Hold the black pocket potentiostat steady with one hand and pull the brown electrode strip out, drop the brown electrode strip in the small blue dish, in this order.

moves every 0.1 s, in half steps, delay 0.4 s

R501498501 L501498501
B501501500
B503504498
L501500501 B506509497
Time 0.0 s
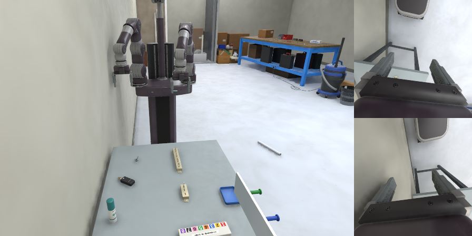C524 R411601613500600501599500516094e425511671 L504608599501600500599499516094e514518659

B510514496
B514518494
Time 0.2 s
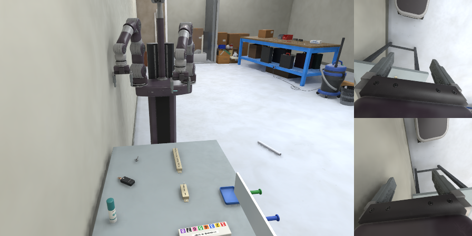C524 R411601613500600501599500516094e425511671 L504608599501600500599499516094e514518658

B517522492
B519525491
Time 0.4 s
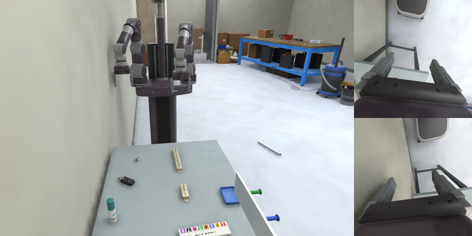C524 R412601613501600501599499515094e427511670 L505608598501600500599499515094e515518657

B523530490
B525533488
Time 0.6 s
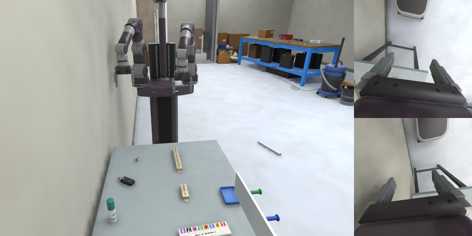C524 R417601610500600500599500514094e431511668 L510608595501600500599499514094e519518655

B528537487
B531541486
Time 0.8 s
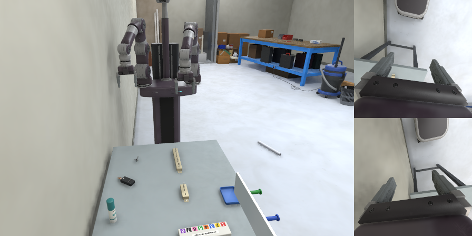C524 R421601608500600501599499513094e436511666 L513608591501600500599499513094e525518651

B534544485
B536546484
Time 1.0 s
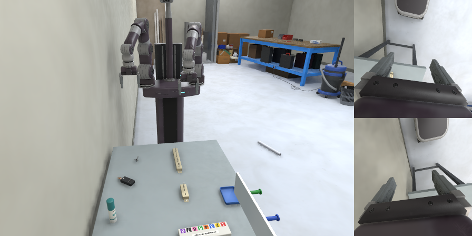C524 R427601605501600500599499511094e444511662 L519608587501600500599499511094e532518646

B537549483
B539551482
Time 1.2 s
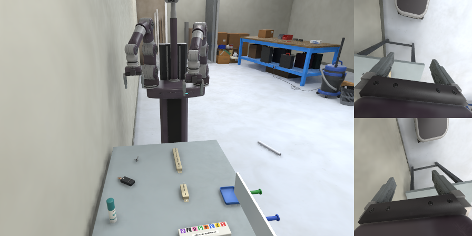C524 R435601601501600500600499509094e453511657 L527608580501600500600499509094e541518639

B541553481
B542555481
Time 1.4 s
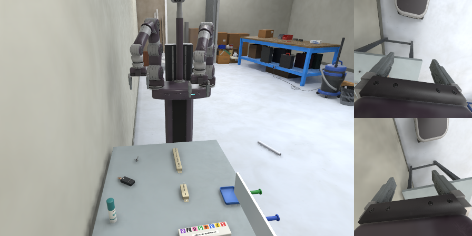C524 R446601594500600500600499506094e463511652 L537608571501600500600499506094e550518631

B543556480
B545557480
